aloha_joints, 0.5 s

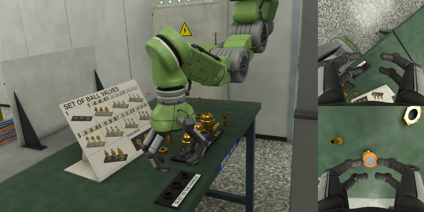R joints 17 16 27 53 140 118 29, 557 -340 98, 0 -1 -100, -8 100 -1, 26, tips 18 -22 131, 18 20 131, -18 16 130, -18 -15 130. L joints 83 -3 60 55 121 146 -94, 134 641 211, 0 0 -100, 67 74 0, 37, tips 19 27 130, 18 -26 131, -18 -26 130, -18 26 131. Torso joints 847. Base. Camera -140 1168 532, 48 -83 -29, -87 -48 -8
[1.456, -0.060, 1.050, 0.961, 2.119, 2.552, -1.645, 0.29, 0.019, 0.027, 0.130, 0.018, -0.026, 0.131, -0.018, -0.026, 0.130, -0.018, 0.026, 0.131, 0.290, 0.279, 0.479, 0.916, 2.448, 2.052, 0.510, 0.21, 0.018, -0.022, 0.131, 0.018, 0.020, 0.131, -0.018, 0.016, 0.130, -0.018, -0.015, 0.130, 0.847, 0.000, 0.000, 0.000]

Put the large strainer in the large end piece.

[1.453, -0.059, 1.049, 0.960, 2.119, 2.552, -1.643, 0.29, 0.019, 0.026, 0.130, 0.018, -0.027, 0.131, -0.018, -0.026, 0.130, -0.018, 0.026, 0.131, 0.066, -0.216, 0.853, 1.286, 2.160, 2.493, 0.444, 0.09, 0.018, -0.020, 0.130, 0.018, 0.016, 0.129, -0.018, 0.016, 0.129, -0.018, -0.015, 0.129, 0.847, 0.000, 0.000, 0.000]
